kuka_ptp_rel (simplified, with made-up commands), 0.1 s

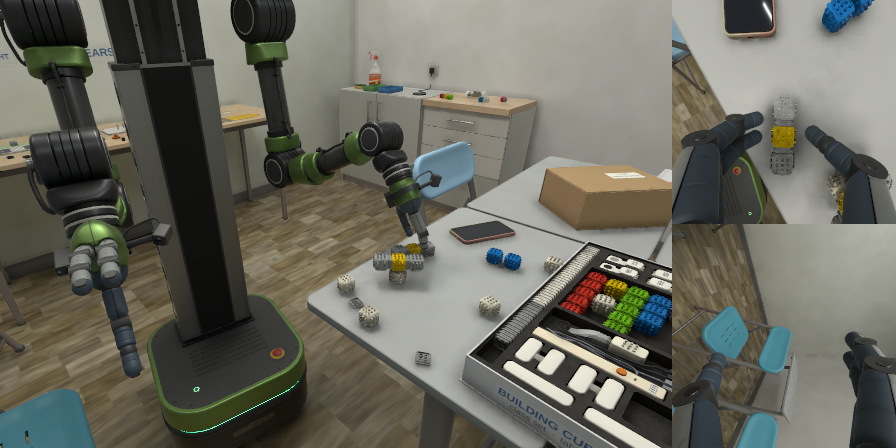R joints 1 13 115 1 -93 0, 695 -223 960, 97 0 -26, 26 0 97, 126, tips 0 -75 146, 12 74 147, -12 74 147. L joints 16 1 118 9 -78 136, 520 369 806, 9 34 -94, 93 -37 -4, 46, tips 0 32 145, 12 -31 146, -12 -32 147. Torso joints 519. Base. Camera 1074 -188 1226, -76 46 -45, 53 85 -2

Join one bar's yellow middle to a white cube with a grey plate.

L: PTP_REL {A1 -2.20, A2 -1.69, A3 0.66, A4 -4.17, A5 3.35, A6 0.78}
